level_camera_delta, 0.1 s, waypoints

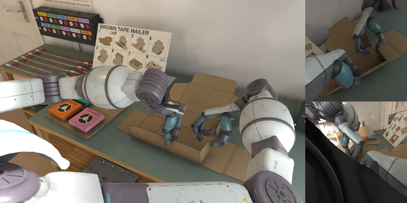R 147 663 637, -37 75 -55, -85 -4 52, 16, tips 24 33 133, 26 83 135, 9 55 92. L 20 646 650, -14 96 -23, -49 -27 -83, 0, tips 22 -42 152, 31 -60 153, 6 -63 152. Base. Camera 710, -4 59 81, 100 6 0

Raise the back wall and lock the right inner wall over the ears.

R542470492528501495499t500500500i500499500m500500499 L501514501500501499500t502474490i497515493m500504498 B500500500
